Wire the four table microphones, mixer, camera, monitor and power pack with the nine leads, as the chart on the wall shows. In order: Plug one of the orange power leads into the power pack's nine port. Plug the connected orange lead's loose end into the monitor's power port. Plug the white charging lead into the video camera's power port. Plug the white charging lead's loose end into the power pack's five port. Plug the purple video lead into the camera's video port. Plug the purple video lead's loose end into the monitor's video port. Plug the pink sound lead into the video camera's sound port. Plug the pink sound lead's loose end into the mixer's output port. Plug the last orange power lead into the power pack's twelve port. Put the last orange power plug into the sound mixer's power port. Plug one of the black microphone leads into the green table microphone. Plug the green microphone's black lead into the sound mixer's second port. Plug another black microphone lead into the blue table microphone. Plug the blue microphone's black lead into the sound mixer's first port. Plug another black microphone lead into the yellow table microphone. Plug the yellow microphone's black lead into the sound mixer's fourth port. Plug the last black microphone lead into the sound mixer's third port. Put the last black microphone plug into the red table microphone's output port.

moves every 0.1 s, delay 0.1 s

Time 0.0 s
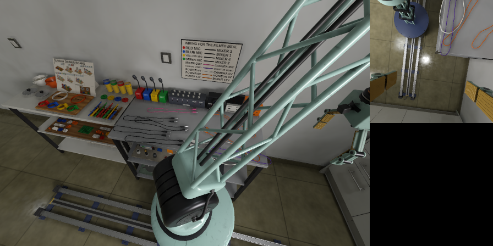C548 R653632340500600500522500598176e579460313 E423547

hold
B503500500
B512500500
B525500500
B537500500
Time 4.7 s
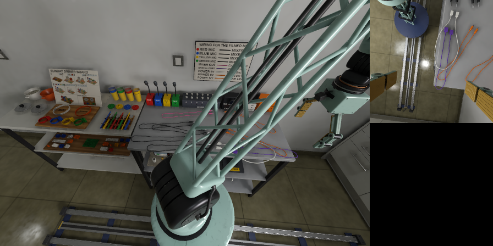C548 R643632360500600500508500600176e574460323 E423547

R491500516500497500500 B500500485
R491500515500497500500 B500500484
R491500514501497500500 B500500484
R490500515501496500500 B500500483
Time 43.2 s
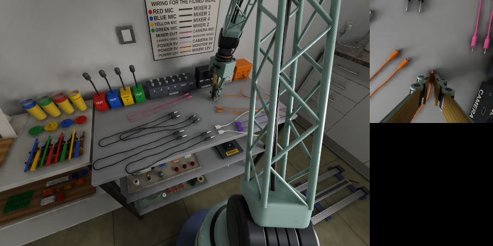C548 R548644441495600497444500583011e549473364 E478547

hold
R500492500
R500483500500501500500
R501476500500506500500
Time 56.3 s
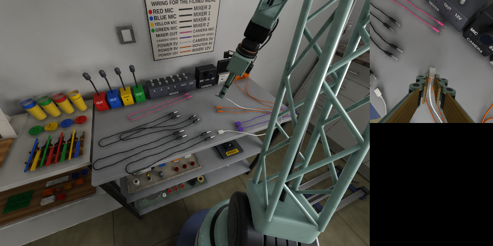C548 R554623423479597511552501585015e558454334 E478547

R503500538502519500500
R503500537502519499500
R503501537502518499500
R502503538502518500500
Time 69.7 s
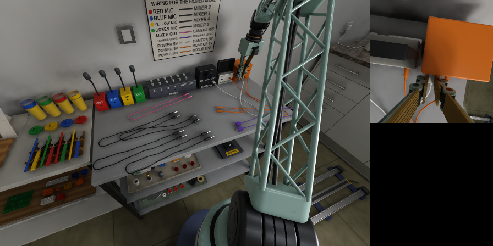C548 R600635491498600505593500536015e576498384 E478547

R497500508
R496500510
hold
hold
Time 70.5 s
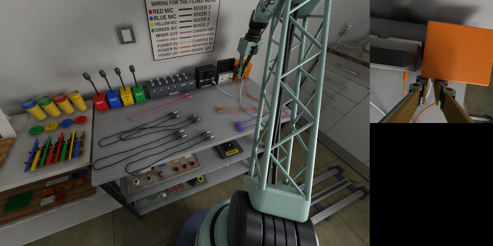C548 R600635493498600505594500535015e575499385 E478547

hold
R500500499
hold
hold
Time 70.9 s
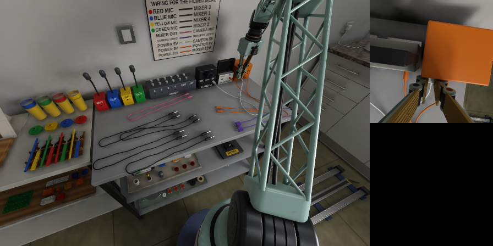C548 R600635492498600506594500535015e576499385 E478547

R500500499500500500512
hold
hold
hold
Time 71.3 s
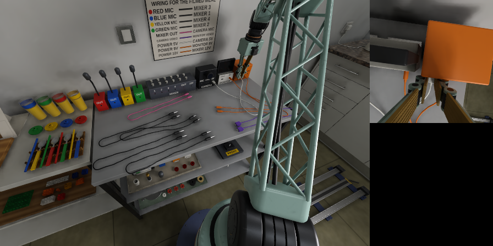C548 R600635492498600506594500535024e576498385 E478547

R500500500
hold
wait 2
R500491498
R502482495
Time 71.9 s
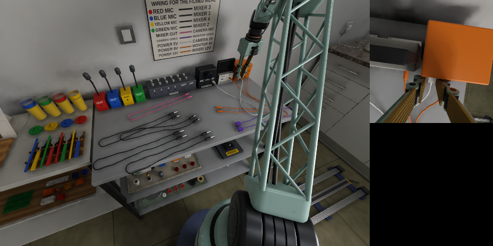C548 R600635492498600506594500535027e576499384 E478547

R506476485
R509479475499499500504
R508484464500492501500
R504492459501485502500
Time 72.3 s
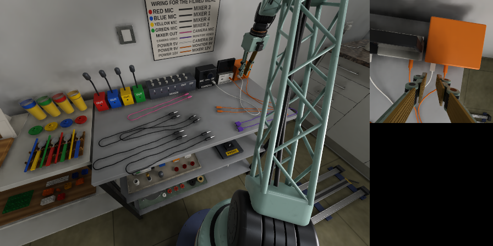C548 R603625484498600506593499538031e576491378 E478547

R500497456502483502500
R494498456501482502500
R490498455501482501500
R488499456500482502500
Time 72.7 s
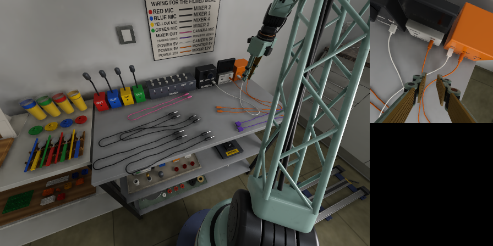C548 R601624465494599510579499561031e577477364 E478547

R487499456500482502500
R488500458499482503500
R487499457499482503500
R487500457499482503500
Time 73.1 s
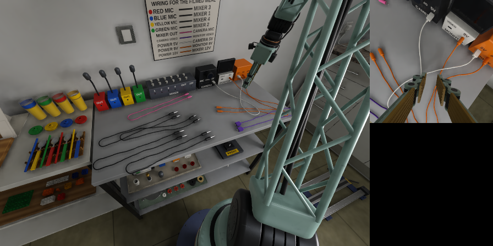C548 R596624446489599511560498580031e575467351 E478547

R486499456499482503500
R487499457499482503500
R487500457499482504500
R487500457498482504500
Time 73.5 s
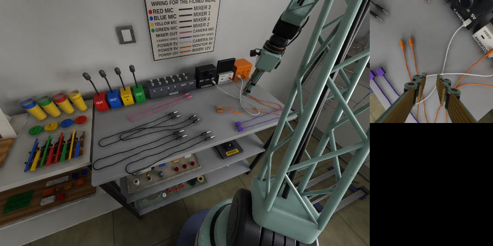C548 R590624426484598509536498593031e574460340 E478547

R487499458498482503500
R486499458498482503500
R487500457498482504500
R487500457498482504500
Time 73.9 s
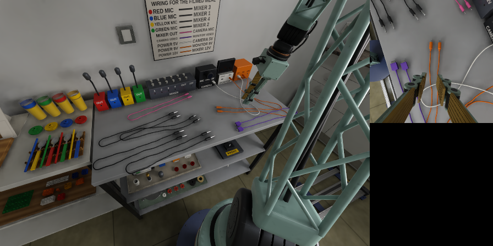C548 R584624407478598504510498600031e573455331 E478547

R487500459497482503500
R488500461497483503500
R491500469497486503500
R493499476497490502500
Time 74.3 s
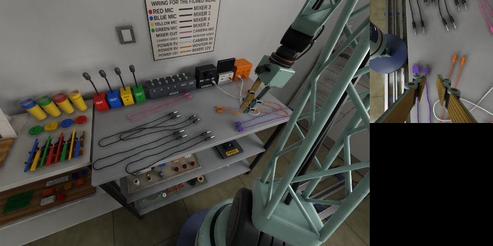C548 R579624390474597498484498599031e571451323 E478547

R496500489
R499500497498498501500
hold
hold
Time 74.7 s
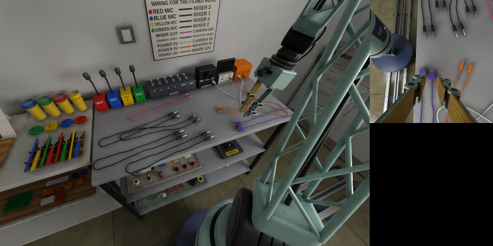C548 R577623385473596494477499597031e571450321 E478547

R501508501499498500500
R502516502500496500500
R503522505500495500500
R504524504500494500500
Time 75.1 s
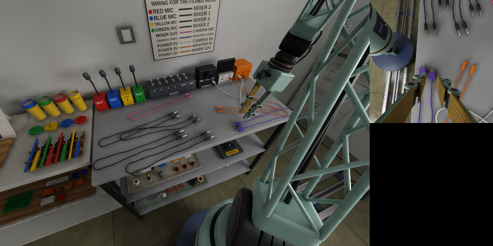C548 R578628386473596493473500596031e572452325 E478547

R503526504500493500500
R503523503500494499500
R502519502501497499500
R501516501
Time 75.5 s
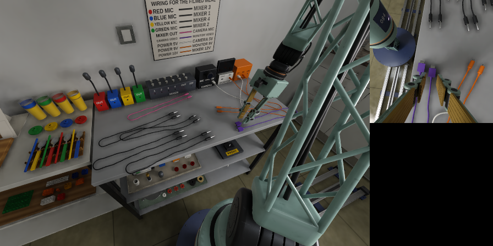C548 R579639387474596489464501593031e576458336 E478547

R501512500
R500508500
R500504500
hold
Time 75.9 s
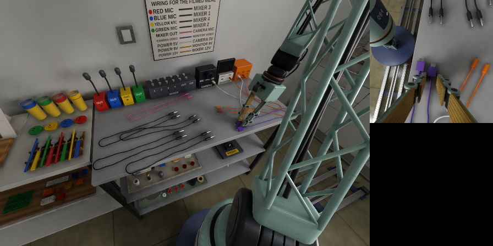C548 R580643388474596490464500593031e578461340 E478547

hold
R500502500500500500490
R500502500500500500490
R500502500500500500490
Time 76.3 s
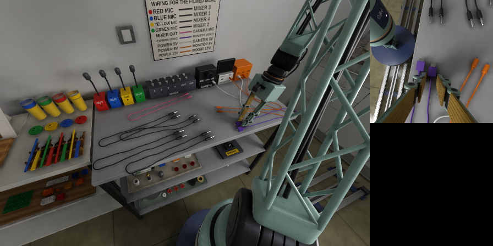C548 R580643388474596490464500593025e578461340 E478547

R500501500500500500478
hold
hold
hold
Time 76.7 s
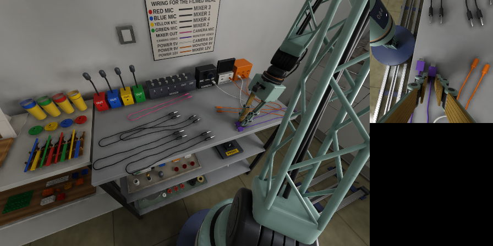C548 R580643388474596490464500593021e578461340 E478547

hold
R500491500
R499481500500501500500
R498472502500506500500
R496470508500513500500
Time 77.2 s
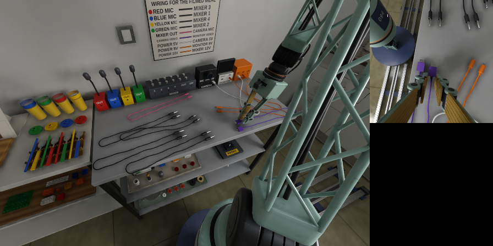C548 R579638388474596491466500594021e576459337 E478547

R493472515499517501500
R489477522500518501500
R487483527500519501500
R485488529500519501500
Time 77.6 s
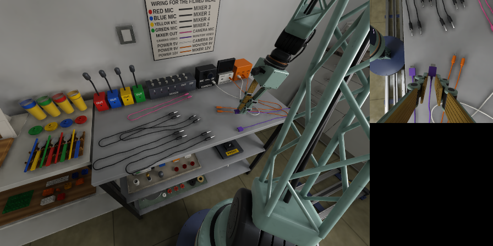C548 R576626395474596497491501600021e571453329 E478547

R485494532501519501500
R484497532502519501500
R484499532502519501500
R485499531502519501500
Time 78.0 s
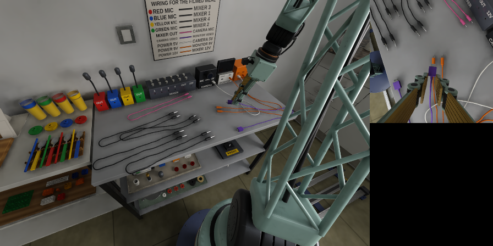C548 R569624409474596504520501598021e567454330 E478547

R485500532502519501500
R485499532502519501500
R484500532502520500500
R484500531502520500500
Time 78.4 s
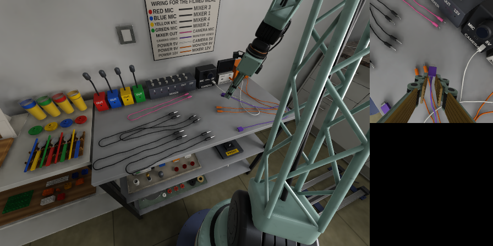C548 R562624423476596511548502588021e564455335 E478547

R485500532502519500500
R485500532502519500500
R485501532502519500500
R485503532502519500500
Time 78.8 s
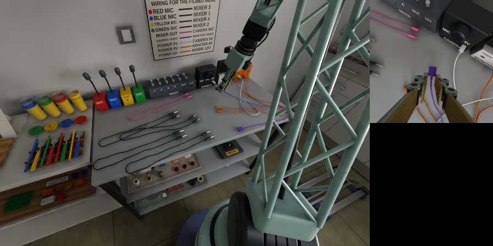C548 R555623437481597518571501570021e558457339 E478547

R485506532502519501500
R485507531502519500500
R486510529502518500500
R488514527502516500500
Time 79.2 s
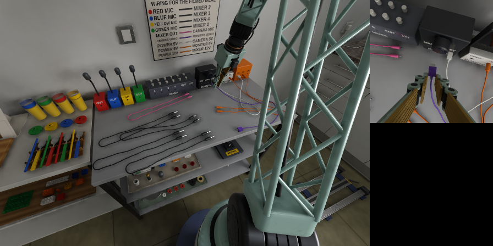C548 R549626450487597523588501547021e553461346 E478547

R491516522502510500500
R493516516
R496512510
R498509507
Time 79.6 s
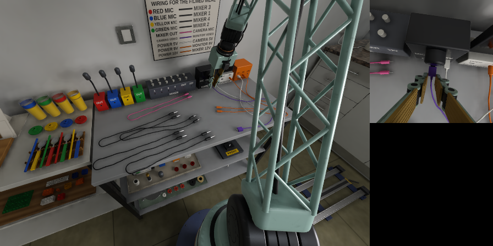C548 R545633459490596525593500536021e549466355 E478547

R499505503
hold
hold
hold
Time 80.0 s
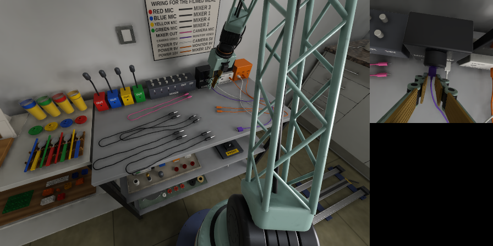C548 R545634460490596526593500536021e549468357 E478547

R499500504
R498499507
R498500508
R498500507
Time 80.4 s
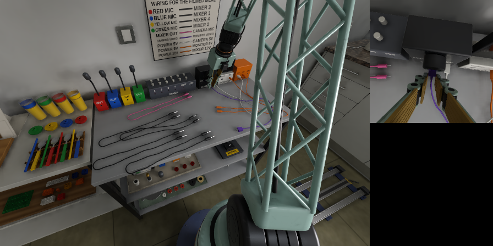C548 R544634462490596525593500536021e549468358 E478547

R497501507
R496500508
R496500509
R496500510
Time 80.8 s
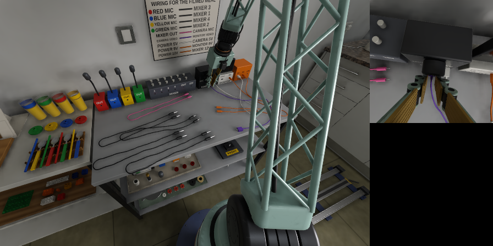C548 R543634465490596525593500536021e548470360 E478547

R497501508
hold
hold
hold
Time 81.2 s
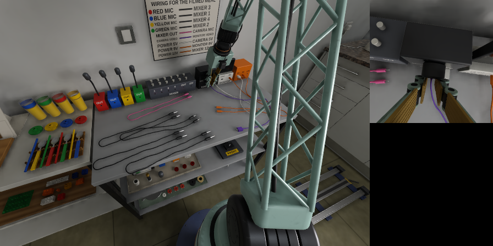C548 R543634466490596525593500536021e548470361 E478547

R499500505
R499501503
R500500502
R500500501
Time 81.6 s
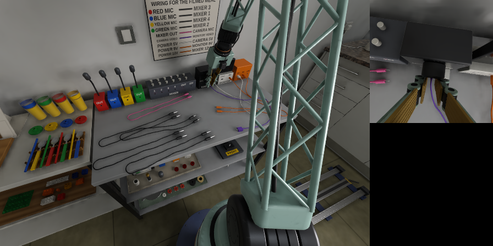C548 R543634465490596526593501536021e548470360 E478547

R500500500
hold
hold
hold
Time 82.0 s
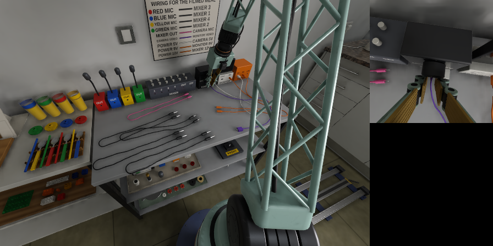C548 R543634465489596526593501536021e548470360 E478547

hold
R500501499
hold
R500499500
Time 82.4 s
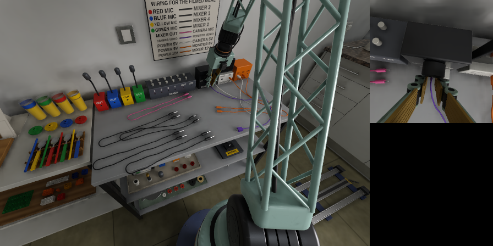C548 R543635465489596527593501536021e548470359 E478547

R500500502
R499501504501500501512
hold
R499500504
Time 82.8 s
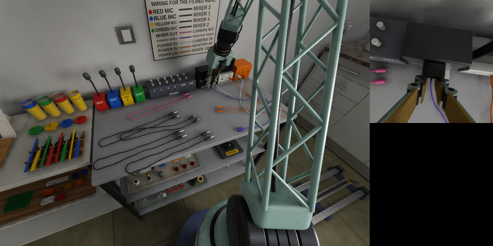C548 R543634465490596525593500536021e548470360 E478547

hold
hold
hold
R500493497
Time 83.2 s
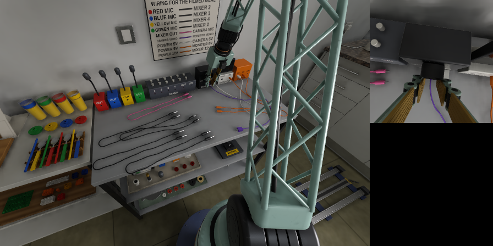C548 R543634466490596526593501535032e548470360 E478547

R502484492
R506477482
R510478475499499499500
R512484469499493499500
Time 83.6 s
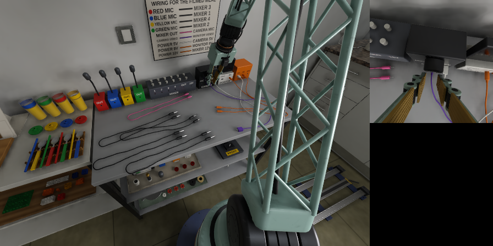C548 R545627461490596526593500536033e549466354 E478547

R512493465497486499500
R512499463496482499500
R512500464496482499500
R512501463496482499500
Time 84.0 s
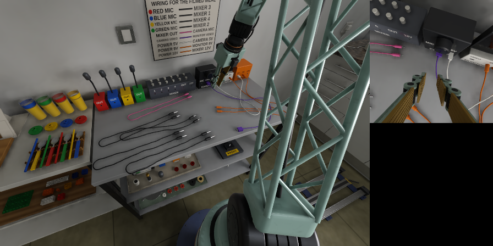C548 R550624445487597522584499554033e552459344 E478547

R511500463496482498500
R512500464496482498500
R512501464496482498500
R512501463496482497500
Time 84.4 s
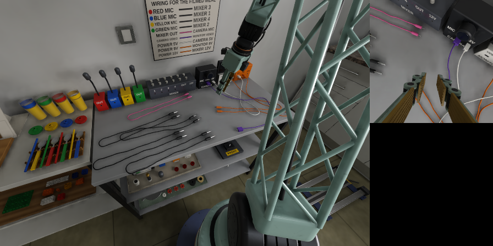C548 R555624429484598515566499575033e556456337 E478547

R511501463497482497500
R512501463497482497500
R513500463496482497500
R511500464497482497500
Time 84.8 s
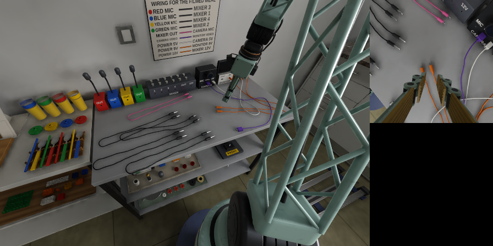C548 R560624413485598509544498590033e558452330 E478547

R511501463497482497500
R512501463497482496500
R512501464497482496500
R512500463498482497500
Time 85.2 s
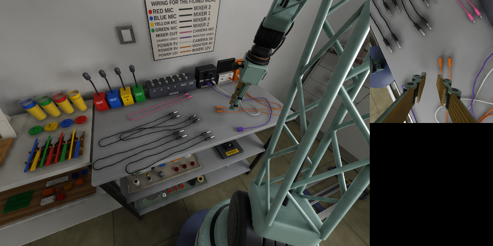C548 R565624397487599504518498598033e559449323 E478547

R512500464498482497500
R512500464498482496500
R511500465498483496500
R510501471498485497500
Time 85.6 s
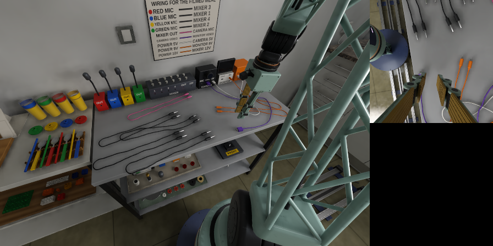C548 R570624381491600501491498600033e559446314 E478547

R507501478498489497500
R504501488498494498500
hold
hold
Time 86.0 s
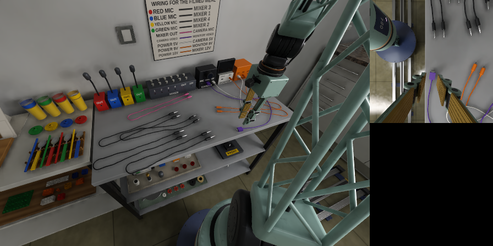C548 R573624373493600500477499597033e559444308 E478547

hold
R501507501
R502515502
R504522503500501500500
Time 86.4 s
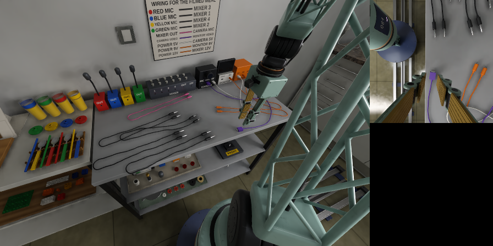C548 R573626374494600498477500597033e559444310 E478547

R504525503
R503525504
R502523503501501499500
R502519501
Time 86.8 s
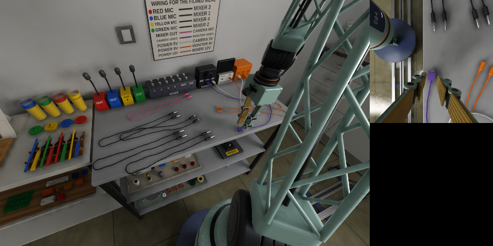C548 R575637375493600498478501598033e563449321 E478547

R501515500
R500511500
R500508500500500500500
hold
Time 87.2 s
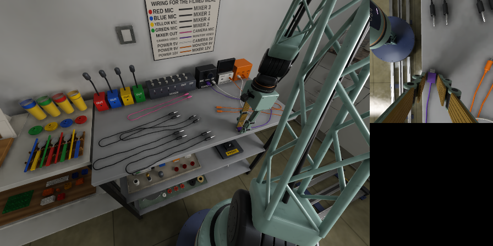C548 R575644376494600499479500598033e565452328 E478547

hold
R500501500500500500467
R500501500
hold
hold
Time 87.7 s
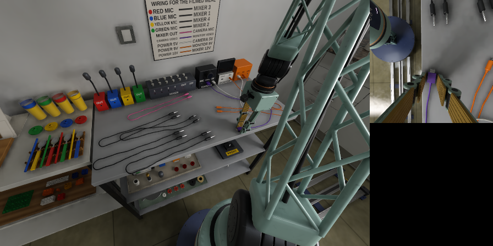C548 R575644376494600499479500598030e565453329 E478547

hold
hold
hold
hold
R500492500
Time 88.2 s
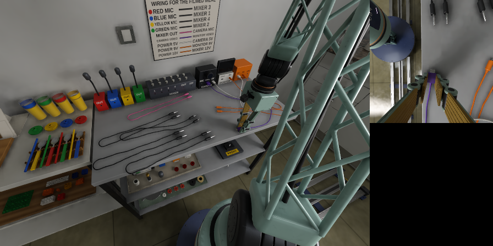C548 R575644376494600499479500598021e566453329 E478547

R500482500500501500500
R500471504500506500500
R500466510500511500500
R500467521499515500500
